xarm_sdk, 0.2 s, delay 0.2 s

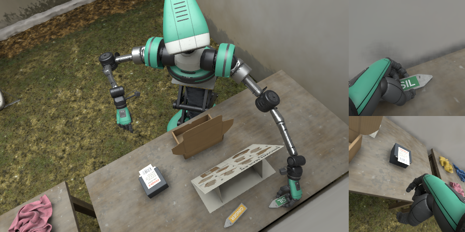R 479 -246 950, -1 0 -100, 91 42 -1, 36, tips 15 11 124, 15 81 125, 7 43 74, -10 41 66, -22 39 60. L 641 597 793, 35 -40 -85, -76 -65 0, 16, tips 17 -27 124, 17 -73 125, 7 -44 68, -10 -40 60, -21 -40 54. Base. Camera 988 306 2049, -48 -25 -84, -28 95 -13
right.set_servo_cartesian([479.3, -245.8, 950.2, -179.5, -0.2, 115.0])
right.set_gripper_position(319)
right.move_thumb(14.9, 11.3, 124.2)
right.move_index(14.9, 81.4, 125.0)
right.move_middle(6.7, 43.2, 73.8)
right.move_ring(-10.0, 40.7, 65.9)
right.move_little(-21.5, 38.8, 59.6)
left.set_servo_cartesian([641.1, 597.4, 793.4, -179.9, -32.2, -49.3])
left.set_gripper_position(146)
left.move_thumb(17.4, -26.9, 124.1)
left.move_index(16.9, -73.0, 125.3)
left.move_middle(6.5, -43.8, 68.2)
left.move_ring(-9.9, -39.9, 60.3)
left.move_little(-21.0, -40.0, 54.5)
base.move(0.0, 0.0, 0.0)

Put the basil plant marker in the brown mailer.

right.set_servo_cartesian([479.8, -245.4, 950.0, -179.5, -0.2, 115.0])
right.set_gripper_position(323)
right.move_thumb(14.9, 11.9, 124.2)
right.move_index(14.9, 81.6, 125.0)
right.move_middle(6.6, 44.0, 73.3)
right.move_little(-21.3, 38.7, 59.6)
left.set_servo_cartesian([638.8, 594.5, 817.0, -180.2, -32.0, -49.3])
left.set_gripper_position(17)
left.move_thumb(18.9, -60.4, 110.2)
left.move_index(20.2, -37.1, 111.3)
left.move_middle(6.5, -43.8, 63.7)
left.move_ring(-9.9, -40.3, 57.7)
left.move_little(-21.1, -40.9, 52.2)
base.move(0.0, 0.1, 0.0)
